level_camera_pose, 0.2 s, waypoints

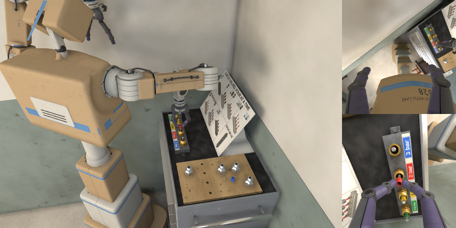R 4 846 952, 0 100 0, -100 0 9, 10, tips 0 -13 145, 0 13 146. L -365 406 1099, 0 100 0, 91 0 -42, 126, tips 0 75 146, 0 -74 147. Base. Camera 941, -4 63 78, 100 6 0
R501712488500600500400500509010t500500500i500500500 L409601525500600500591500458126t500500500i500500500 B500500500

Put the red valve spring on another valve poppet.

R501715488500600500400500509000t500508497i500488495
